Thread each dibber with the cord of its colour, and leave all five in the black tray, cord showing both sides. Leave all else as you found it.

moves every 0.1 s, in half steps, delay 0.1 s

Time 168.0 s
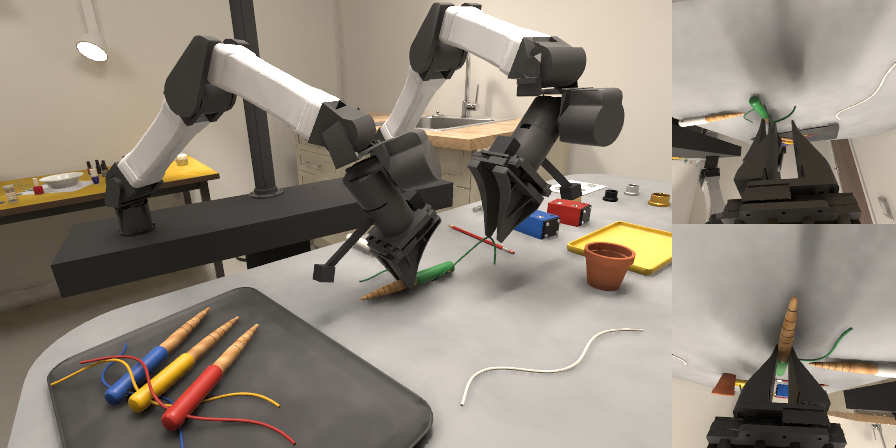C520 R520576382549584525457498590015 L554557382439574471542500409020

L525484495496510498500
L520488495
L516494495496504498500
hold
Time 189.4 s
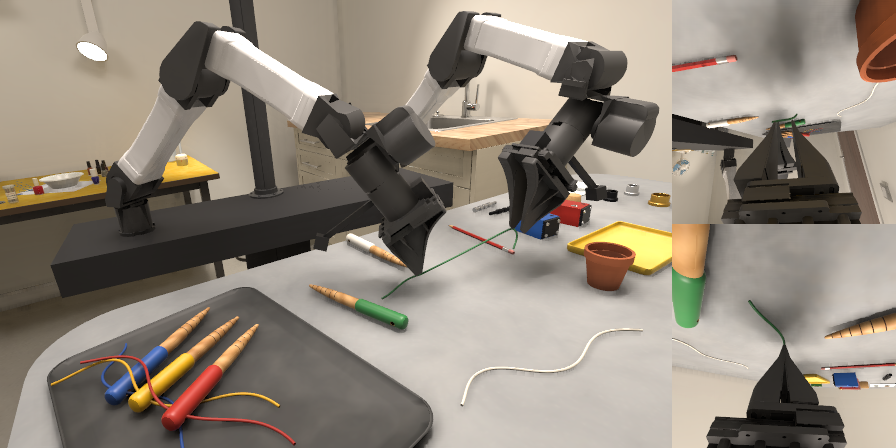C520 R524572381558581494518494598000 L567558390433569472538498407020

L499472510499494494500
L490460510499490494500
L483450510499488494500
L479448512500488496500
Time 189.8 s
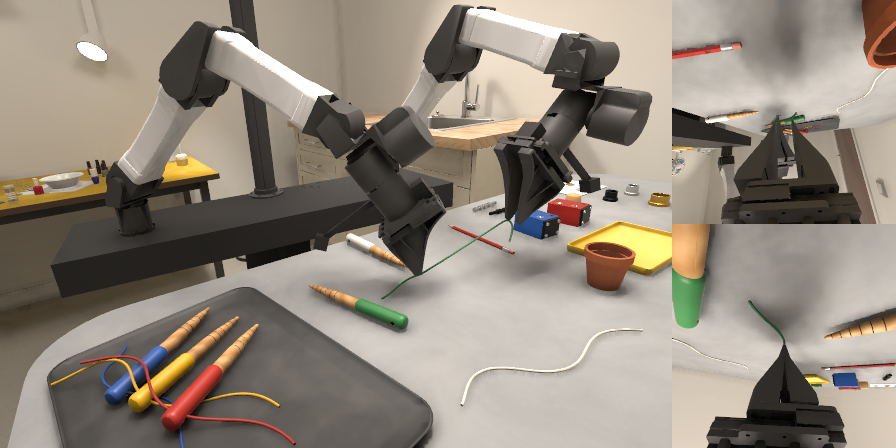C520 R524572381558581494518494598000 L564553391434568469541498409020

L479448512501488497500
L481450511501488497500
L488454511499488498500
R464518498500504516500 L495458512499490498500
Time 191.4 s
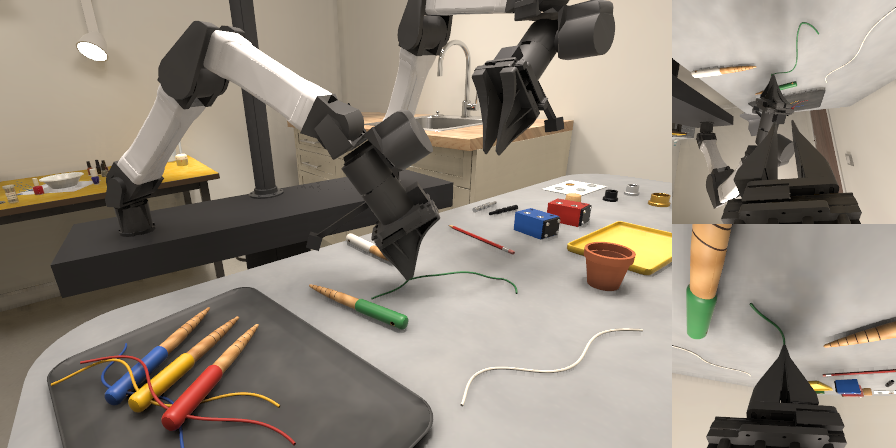C520 R521573381554584494520495598000 L556527396437563455556497417020

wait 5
R493504500499504505500
R496502500499512505500
R499494498500522504500
R503490501500532504500
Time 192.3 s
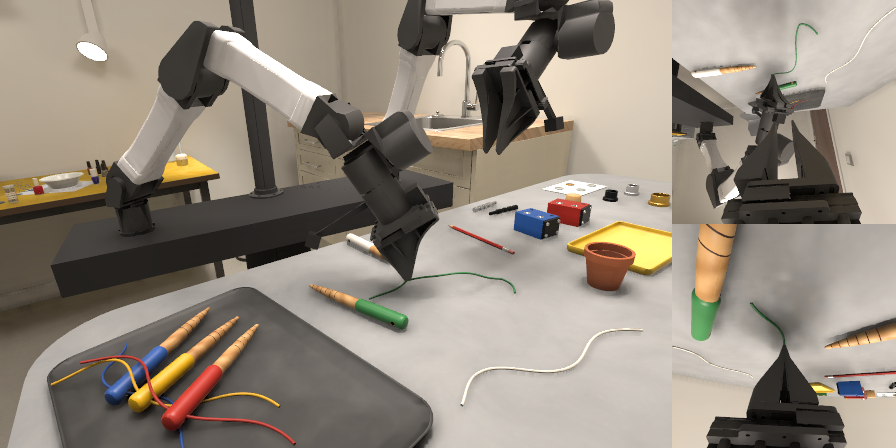C520 R520573381552585492522495597000 L556527396437563455556497417020

R505486504501538506500
R505482504501540506500
R504480502503540505500
R504480502503540505500
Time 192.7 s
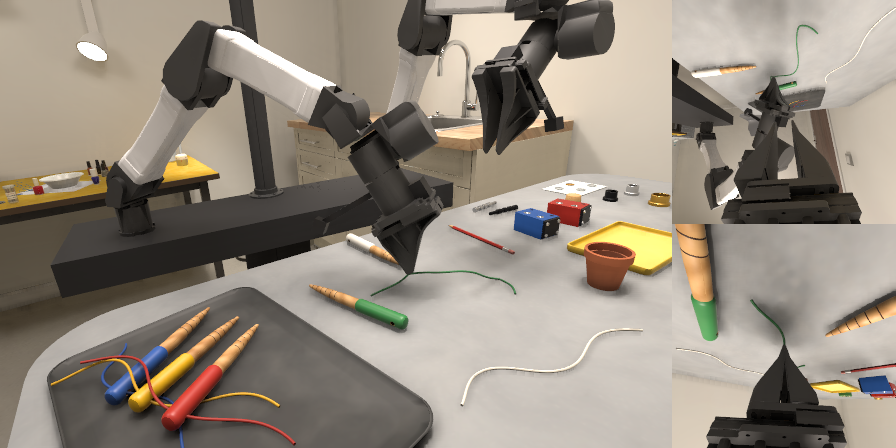C520 R522570381547586482543496590000 L556527396437563455556497417020

R504484502501542506500
R501490502501542506500
R498502501502542503500
R498510501502542503500
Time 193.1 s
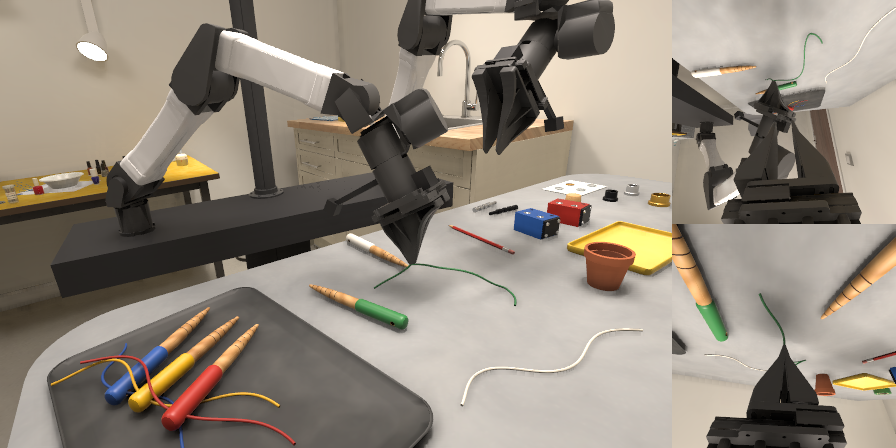C520 R523567381539588471565496576000 L556527396437563455556497417020

R499514498502542503500
R498514497499542503500
R496514498499540503500
R496518498501538502500
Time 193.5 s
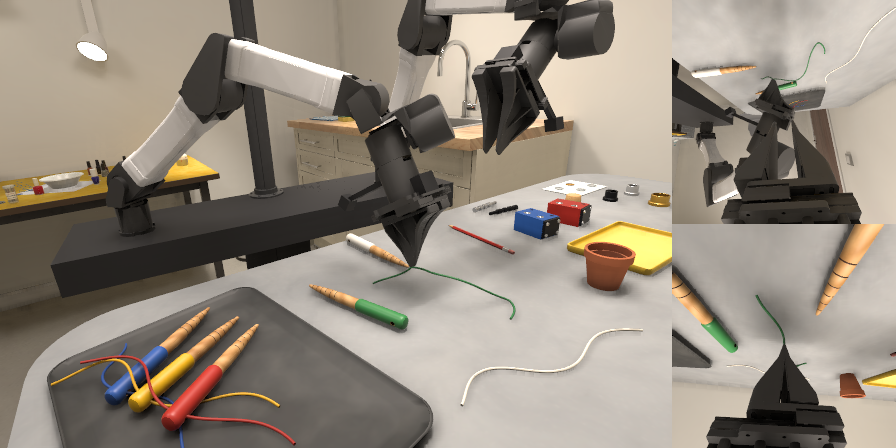C520 R523568381529589464582496556000 L556527396437563455556497417020

R497522499501532502500
R497526499501524502500
R497528499
R497528499
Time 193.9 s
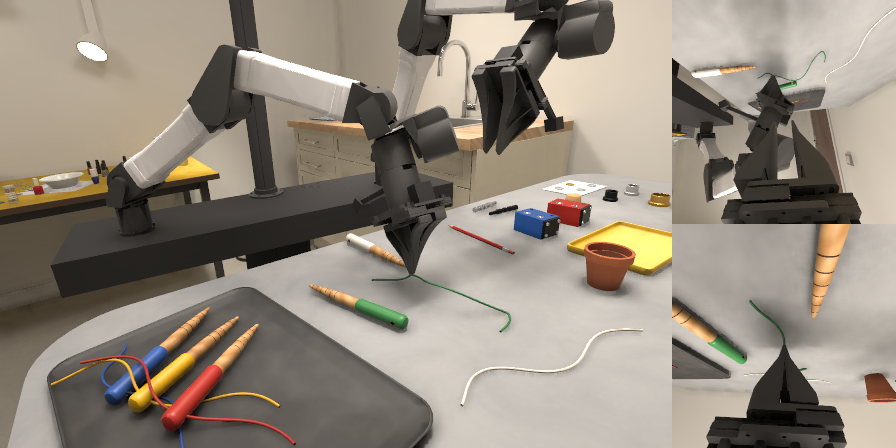C520 R522572381520589459592497538000 L556527396437563454556497417020

R498524501
R500520500
hold
hold
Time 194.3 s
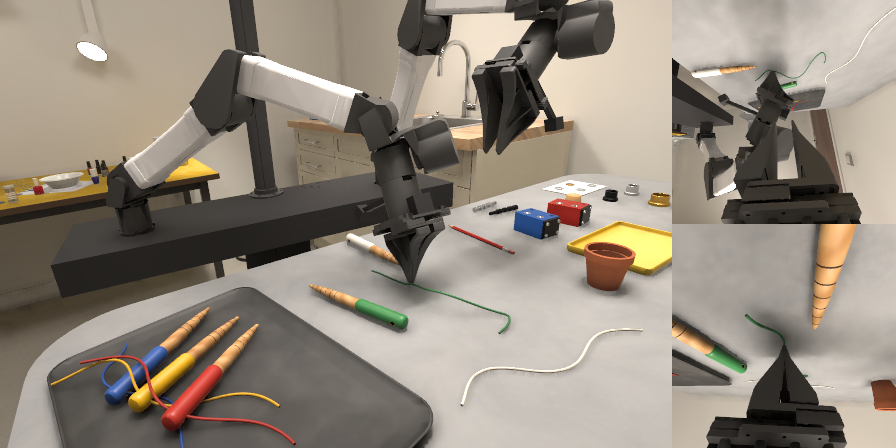C520 R522576381519589459593497537000 L556527396437563455556497417020

hold
hold
R499508498499502503522
hold
hold
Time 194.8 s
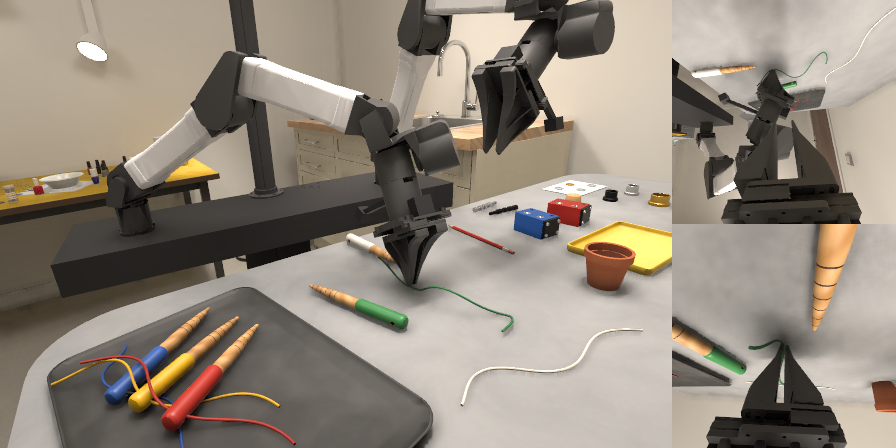C520 R523576381519589459593497537016 L556527396437563455556497417020

R494506501
hold
hold
hold
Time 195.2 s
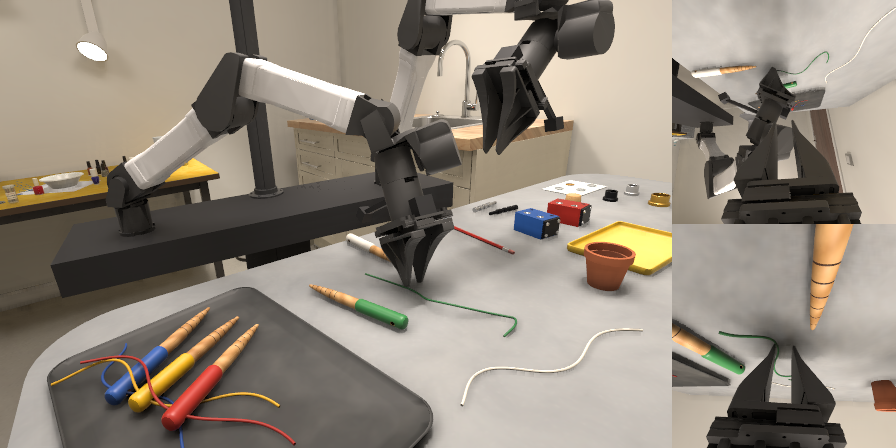C520 R523576381520589459593497537022 L556527396437563454556497417020

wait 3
R494496501
R494484501
R490468499499500503500
R488456495500496500508
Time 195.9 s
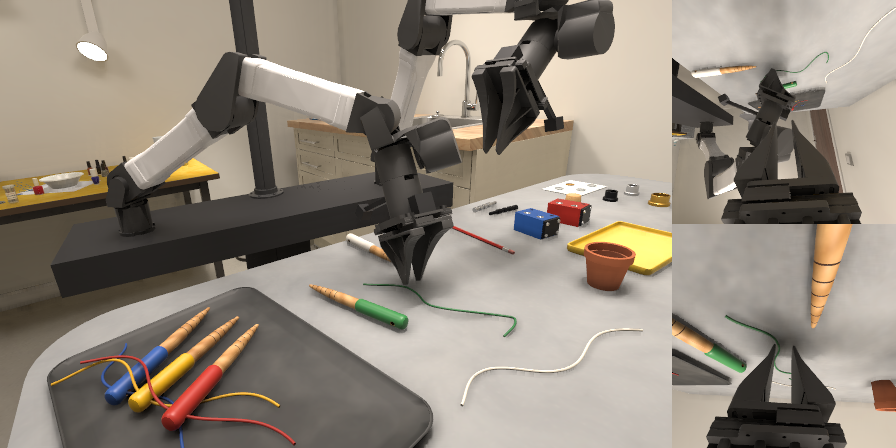C520 R522574381519589459593497537022 L556527396437563454556497417020

R475456489498488497500
R459468484496480498509
R443482477495474496500
R437488474495470496508
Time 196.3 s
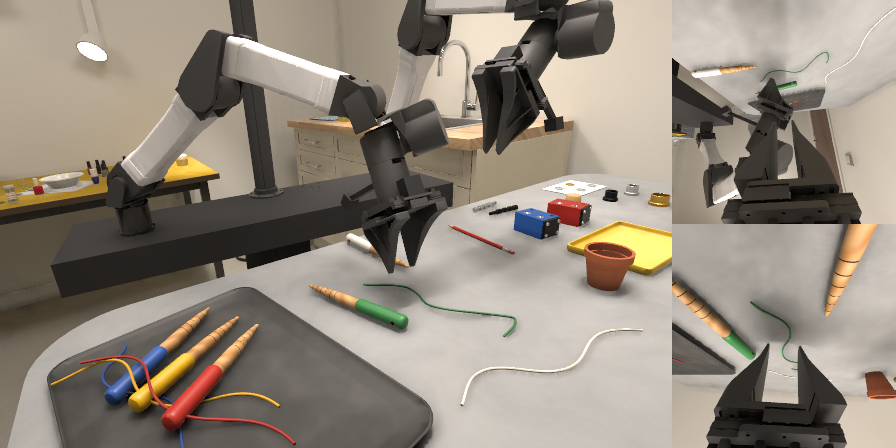C520 R517568379523588459590497544038 L556527396437563454556497417020

R432492474495470496500
R434496478495470496500
R436496477496468493500
R440494477496470493500
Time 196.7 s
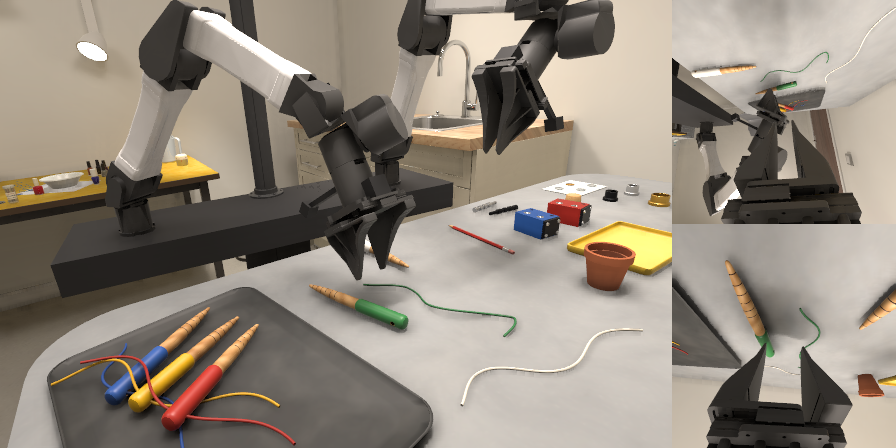C520 R504567374532587462580497560046 L556527396437563455556497417020

R453494483497476495500
R467496487496484498500
R482496492499490498500
hold
